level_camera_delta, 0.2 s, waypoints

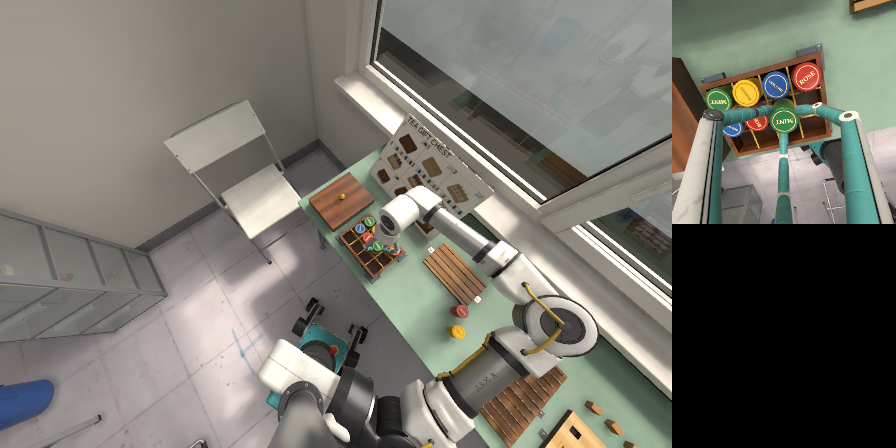R 157 822 229, 0 100 0, -13 0 -99, 38, tips 0 -24 198, 20 13 199, -24 13 199. Base. Camera 906, 0 93 36, 100 0 0

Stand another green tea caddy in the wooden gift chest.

R500526499500500500485t500509498i484494495m518491494 B500500500
